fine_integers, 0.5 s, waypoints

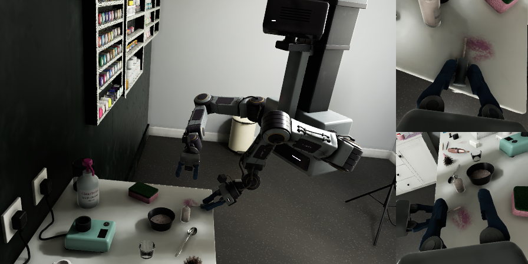R 432 -103 103, 56 79 -27, 82 -58 0, 48. L 384 -14 18, 76 -29 -58, -35 -94 0, 17. Base. Camera 982 809 718, -49 -78 -39, -86 49 11
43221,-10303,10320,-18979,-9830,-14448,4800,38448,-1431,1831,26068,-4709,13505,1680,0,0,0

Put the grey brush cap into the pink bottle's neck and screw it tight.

43206,-10287,10349,-18962,-9846,-14452,4800,38412,-1444,13314,24888,1536,11850,0,15,3,3
